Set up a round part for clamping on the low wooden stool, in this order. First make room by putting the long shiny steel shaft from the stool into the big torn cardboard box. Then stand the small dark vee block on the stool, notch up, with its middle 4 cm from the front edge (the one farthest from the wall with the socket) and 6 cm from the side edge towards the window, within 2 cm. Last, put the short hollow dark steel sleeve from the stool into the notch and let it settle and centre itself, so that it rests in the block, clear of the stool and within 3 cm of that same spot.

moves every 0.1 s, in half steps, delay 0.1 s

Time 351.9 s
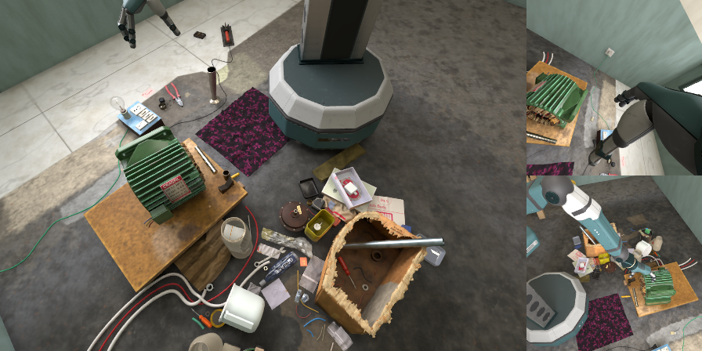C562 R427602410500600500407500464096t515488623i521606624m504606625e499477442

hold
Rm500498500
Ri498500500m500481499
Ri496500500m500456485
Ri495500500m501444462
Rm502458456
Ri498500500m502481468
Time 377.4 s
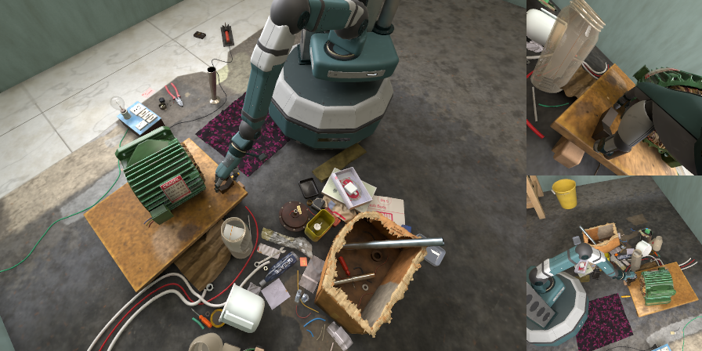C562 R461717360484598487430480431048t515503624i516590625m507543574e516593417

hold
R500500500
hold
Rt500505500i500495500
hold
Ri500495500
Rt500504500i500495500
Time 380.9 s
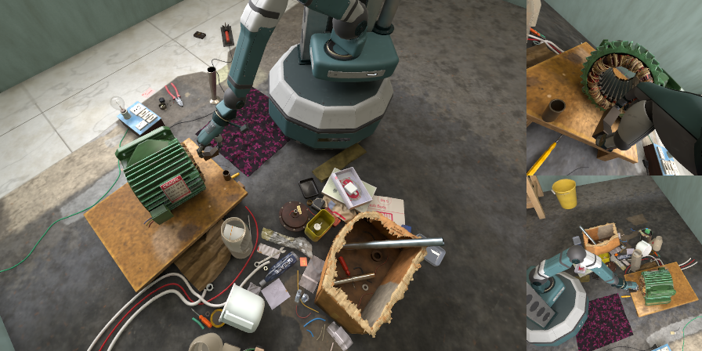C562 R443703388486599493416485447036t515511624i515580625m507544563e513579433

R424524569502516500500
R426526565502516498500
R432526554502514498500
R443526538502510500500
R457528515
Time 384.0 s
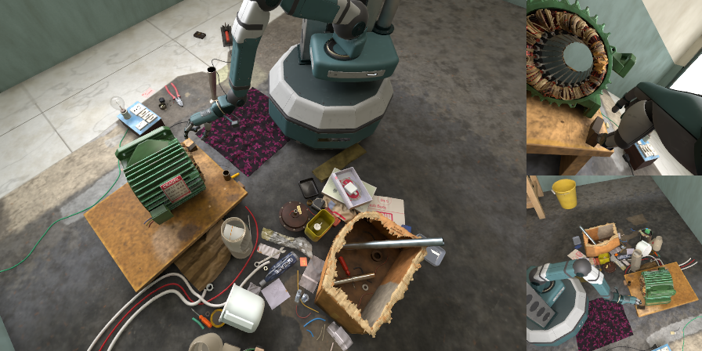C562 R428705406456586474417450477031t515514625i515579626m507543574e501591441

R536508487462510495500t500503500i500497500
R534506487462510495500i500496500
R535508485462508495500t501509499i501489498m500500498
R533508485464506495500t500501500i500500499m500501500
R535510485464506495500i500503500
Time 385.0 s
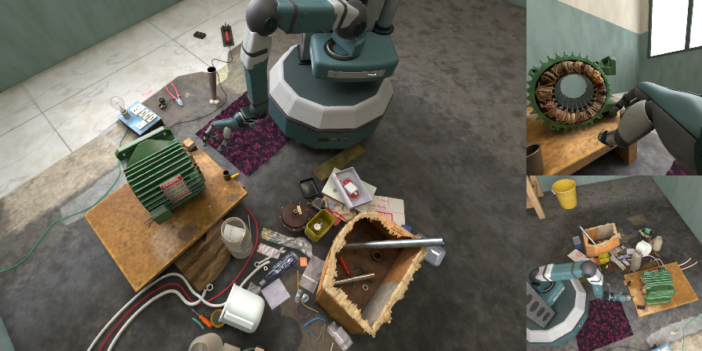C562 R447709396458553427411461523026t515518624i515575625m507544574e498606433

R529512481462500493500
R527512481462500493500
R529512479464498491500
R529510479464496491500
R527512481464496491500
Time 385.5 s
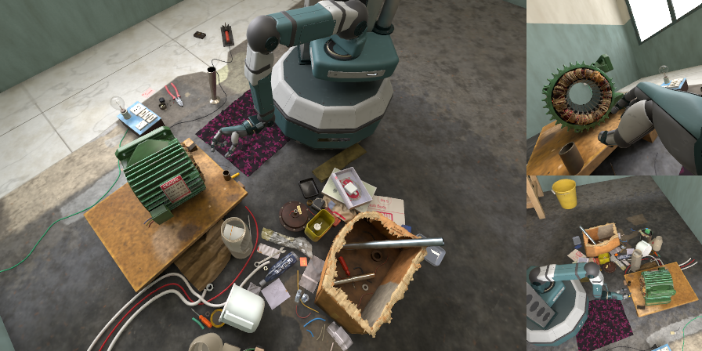C562 R455711390462529412408478532026t515518624i515575625m507544574e499616427

R527512479464496489500
R527512479464494489500
R527510481466494491500
R525510483468494491500
R516508487476494491500
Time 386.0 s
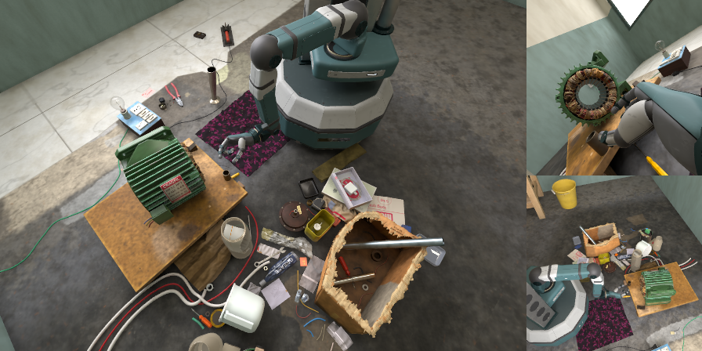C562 R462713385468503405405497532026t515518624i515575625m507544574e501627422

R512506490486496494500
R506502494492498498500
hold
hold
hold
R496504486500498500500
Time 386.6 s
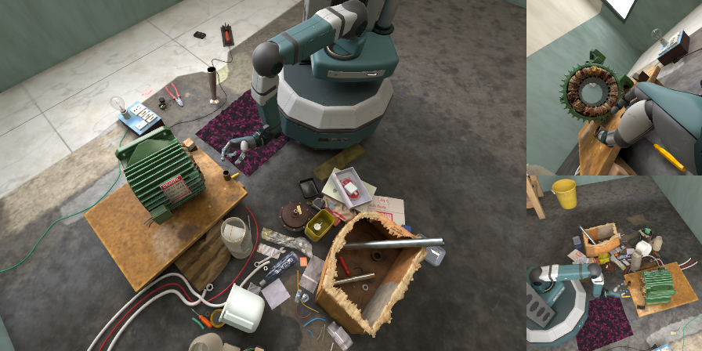C562 R464713384470496405405502530026t515518624i515575625m507544574e502629421

R491508472500496500500
R489510460502494500500
R488510454502494500500
R487504458500494500500
R491500468500496500500
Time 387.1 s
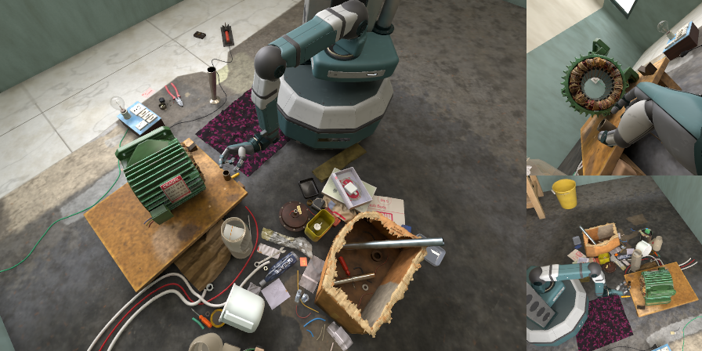C562 R461715375474497404404502526026t515518624i515575625m507544574e504631418

R497498480
hold
hold
hold
Rt500506500i500495500
hold
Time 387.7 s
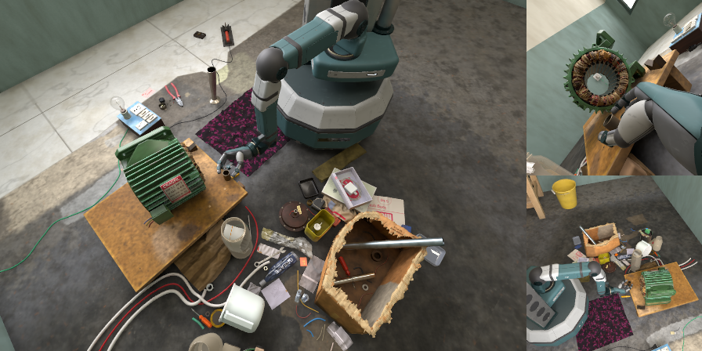C562 R461715371475497403403502525026t515518624i515575625m507544574e505631417

Ri500495500
Rt500505500i500495500
Rt500504500i500495500
Rt500504500i500495500
Rt500505500i500495500
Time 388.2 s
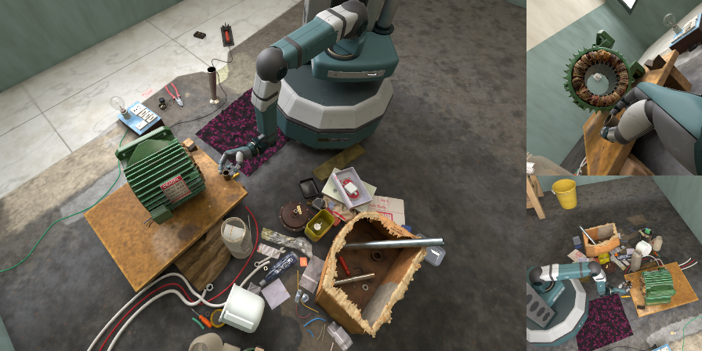C562 R461715371475497403403502525014t516526625i516567626m507544574e505631417

Rt499500500i500499500
Rt500505499i500495499
Rt500510497i501490497m500500497
Rt501514496i502487496
Rm500500497
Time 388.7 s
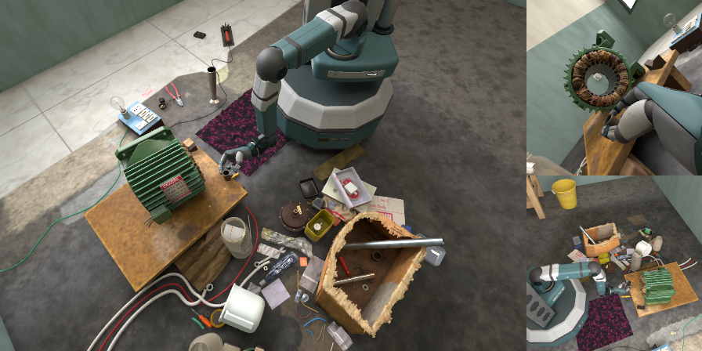C562 R461715371475497403403502525011t515528624i515565625m507544572e505631417

R500492502t501513496i502487496m500500497
R504476504m500500497
R506462506m500500497
R510460508
R508470508t501513497m500500497
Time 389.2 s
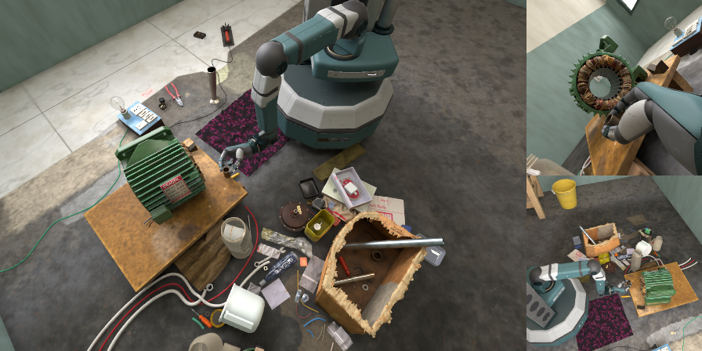C562 R462710372475497403403502525011t515529624i516565625m507544568e505626417

R504484504
hold
Rm500500497
hold
R498500502502500502500
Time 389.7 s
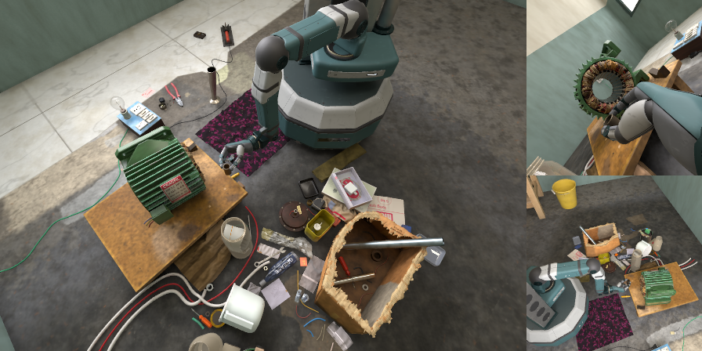C562 R462707373475497403403502525011t515528624i516565625m507544564e505622417

R492498506506502504500
R486496512514504508500
R479496517522506515500
R475496521525508519500
R471494523527508519500
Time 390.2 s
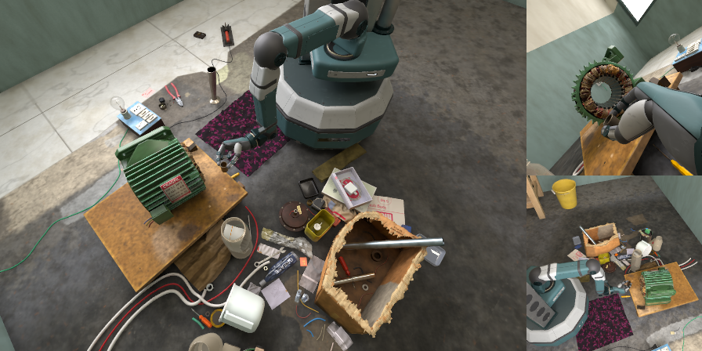C562 R459706376471506404405490528011t515528624i516565625m507544563e503621419

R469494523529508519500
R469496525531508521500
R469496525531508521500
R469494525529508519500
R469494525531508517500
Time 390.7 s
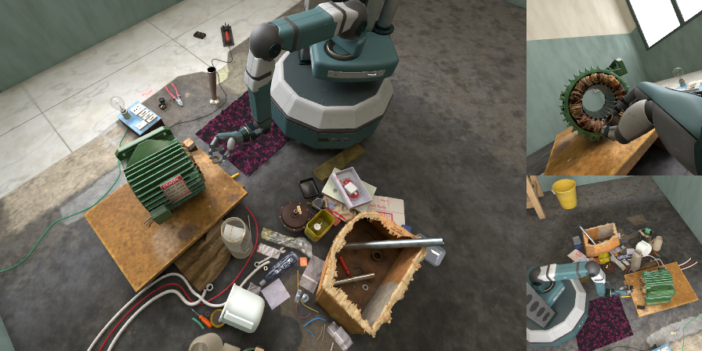C562 R450706383461526412411465529011t515528624i516565625m507544563e500617424

R469496523531508517500
R469496523531506519500
R467498521531506519500
R465500521533506517500
R467500521533506515500
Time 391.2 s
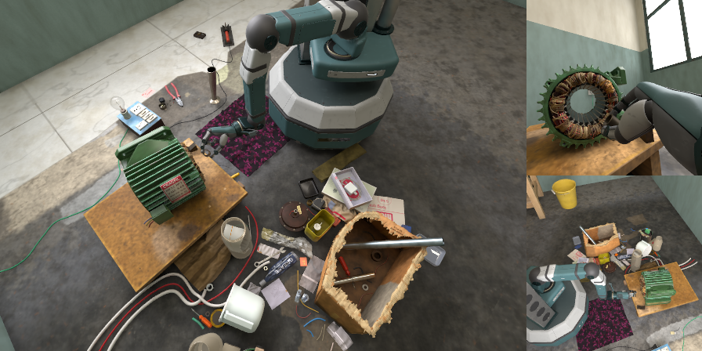C562 R441706389450543425420443520011t515528624i516565625m507544563e498614429

R467500521533506515500
R465502521533506517500
R465504519533506517500t502514496m500501500
R465504517533504515500
R463504517533504515500
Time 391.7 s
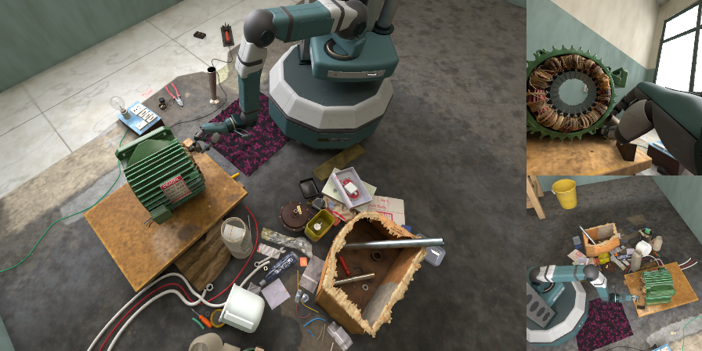C562 R431707395439557445432427501011t516528624i516565625m507545563e496613434

R465506519531504515500
R469508517530504513500
R474510513524504509500
R480514509516502507500
R486524504510502504500
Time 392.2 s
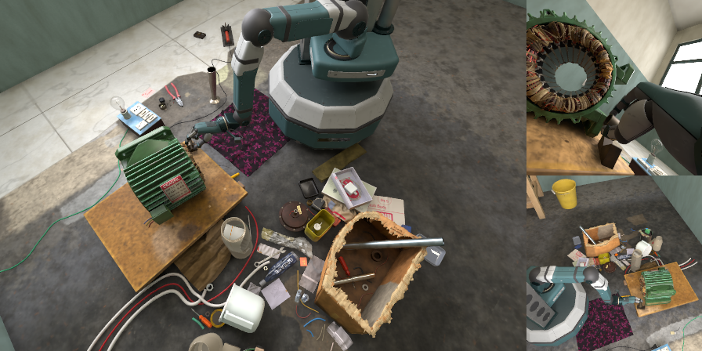C562 R423710399431561460439422486011t516528624i516565625m507545563e495614436

R490526500
R494528500
R496520500
R498510500
Rt501507499i501493499
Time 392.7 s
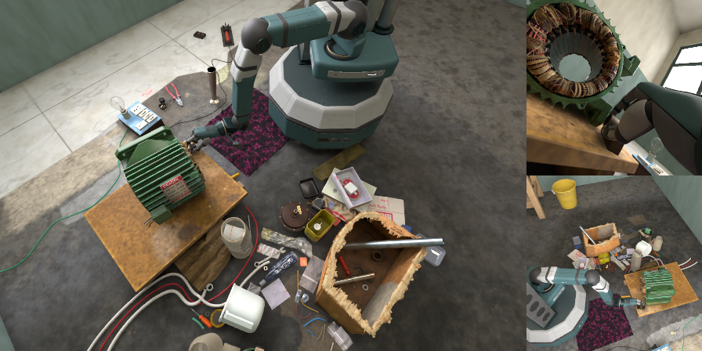C562 R421716400430561462440422484011t516529624i516565625m507545563e493621436

Rt500499500i500499500
R500500500t500497500i500502500
Rt500496500i500504500
Rt500493500i500507500m500499503
Rm500499507
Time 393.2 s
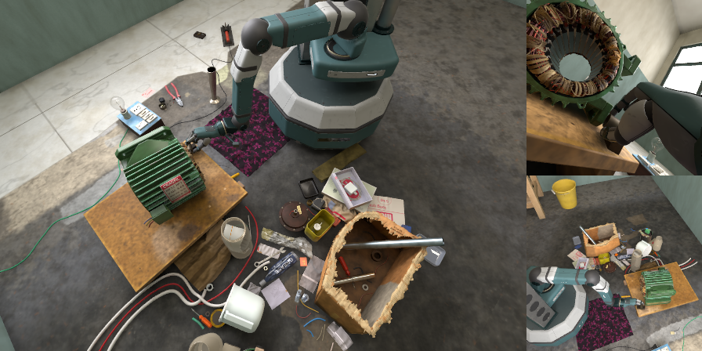C562 R421716400430561462440422484016t515525624i516568626m507545563e493621436

Rt500496500m500498507
Rm499499507
Rm499500505
hold
hold
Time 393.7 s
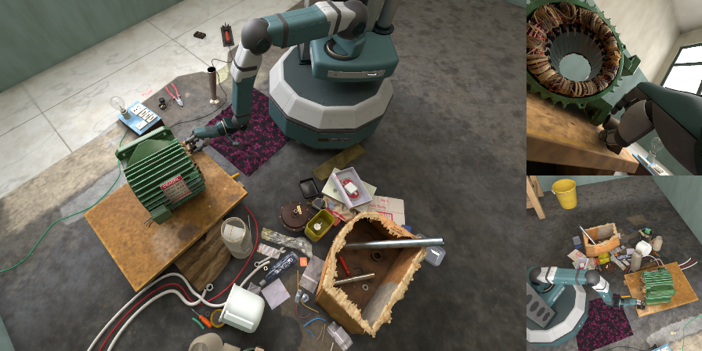C562 R421716400430561462440422484023t515520624i516574626m506543573e493621436

hold
R512490504
R524480509
R533466517
R543456524
R551440534500502500500m500500501
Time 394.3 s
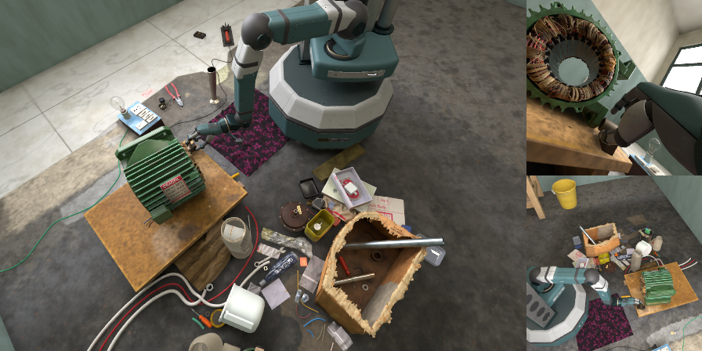C562 R425712402430561462440422484023t515520624i516574626m506544574e494616437

R555432540
R555432542500504500500
R549438538
R537452529500502500500
R525470521500502500500
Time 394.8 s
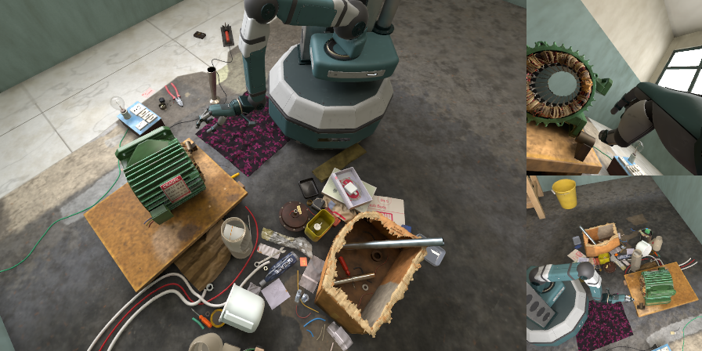C562 R439695411430561464440422485023t515520624i516574626m506543574e498597440

R514484510
hold
R500500500
hold
hold
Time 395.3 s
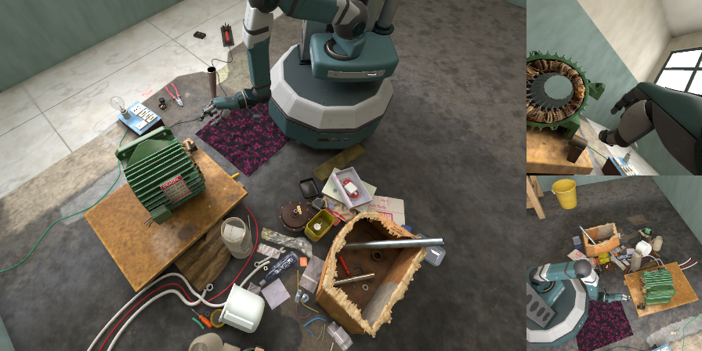C562 R443691414429561465439422486023t515520624i516574626m506543574e500593442

hold
hold
hold
hold
hold
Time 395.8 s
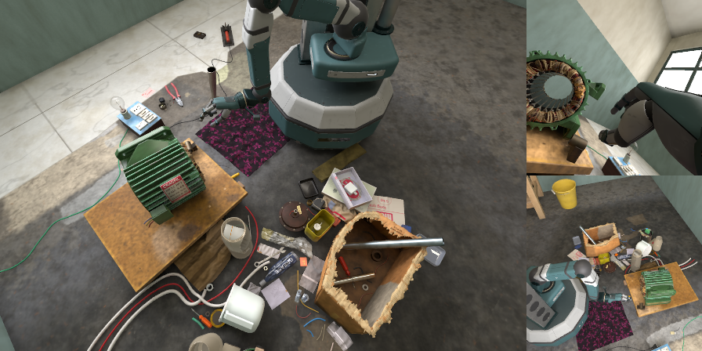C562 R443691414429561465439422486023t515520624i516574626m506543574e500593442

done
